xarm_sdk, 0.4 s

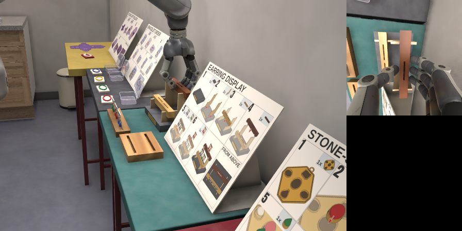R 759 167 943, 8 0 -100, 98 -17 8, 26, tips 0 -26 176, 30 22 179, 0 24 178, -30 24 178. Base. Camera 127 -923 1338, 45 81 -38, 88 -47 4
arm.set_servo_cartesian([758.5, 167.2, 942.8, 175.3, -0.5, 80.5])
arm.set_gripper_position(146)
arm.move_thumb(0.0, -25.8, 176.3)
arm.move_index(30.3, 22.3, 178.9)
arm.move_middle(0.0, 23.7, 178.1)
arm.move_ring(-30.3, 23.9, 178.4)
base.move(0.0, 0.0, 0.0)

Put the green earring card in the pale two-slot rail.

arm.set_gripper_position(202)
arm.move_thumb(0.0, -30.8, 176.3)
arm.move_index(30.3, 29.3, 177.9)
arm.move_middle(0.0, 28.0, 177.9)
arm.move_ring(-30.3, 29.5, 178.3)
